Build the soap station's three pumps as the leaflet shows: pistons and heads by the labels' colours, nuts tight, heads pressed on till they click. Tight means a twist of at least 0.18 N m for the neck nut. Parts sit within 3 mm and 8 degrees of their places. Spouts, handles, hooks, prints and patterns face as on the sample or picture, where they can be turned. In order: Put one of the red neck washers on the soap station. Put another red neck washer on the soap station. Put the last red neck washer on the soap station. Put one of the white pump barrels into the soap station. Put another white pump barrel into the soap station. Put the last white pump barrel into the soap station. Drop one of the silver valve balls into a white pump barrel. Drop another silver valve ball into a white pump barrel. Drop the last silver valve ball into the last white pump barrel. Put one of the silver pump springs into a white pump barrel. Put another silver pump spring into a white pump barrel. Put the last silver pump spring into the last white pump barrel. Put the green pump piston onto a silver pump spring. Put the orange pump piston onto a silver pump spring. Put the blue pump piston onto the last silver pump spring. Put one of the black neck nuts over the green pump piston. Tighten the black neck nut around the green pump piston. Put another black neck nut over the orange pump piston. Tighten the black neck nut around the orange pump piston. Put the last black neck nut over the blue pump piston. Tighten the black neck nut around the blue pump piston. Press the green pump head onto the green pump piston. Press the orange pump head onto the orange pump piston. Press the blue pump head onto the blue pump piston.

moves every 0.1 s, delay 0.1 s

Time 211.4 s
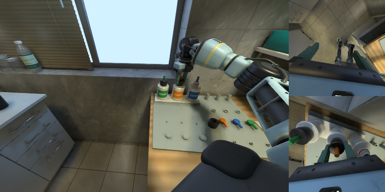C537 R552577390500600500589500545043e590538326 L415528243500600500584500555110e393485171 E467536

R500500500500500500496
hold
hold
R500500500500524500500
R500500500500548500500
R500500500500556500500
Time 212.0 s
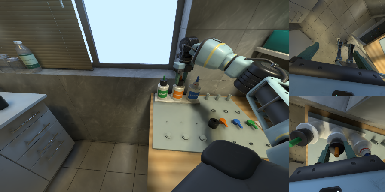C537 R552577390500600500595500531043e590538326 L415528243500600500584500555110e393485171 E467536

R500500500500556500500
R500500500500557500500e501498500
R500500500500557500500
R500500500500557500500
R500500500500557499500
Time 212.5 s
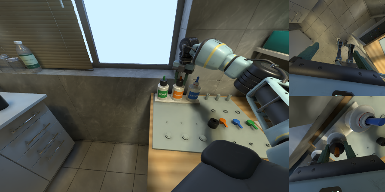C537 R552577390500600500573500432043e591539326 L415529244500600500584500555110e393485171 E467536

R500500500499557499500
R500500500499557500500e501498500
R500500499499557500500
R501500499499553500500
R500500499499533500500
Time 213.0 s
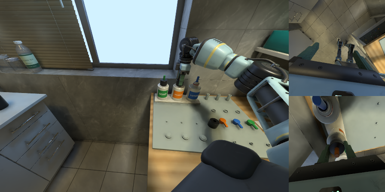C537 R552577390500600500475500403043e591538326 L415528243500600500584500555110e393485171 E467536

R500500499499512500510
R500500499499502500509
hold
hold
R500500500500496500500
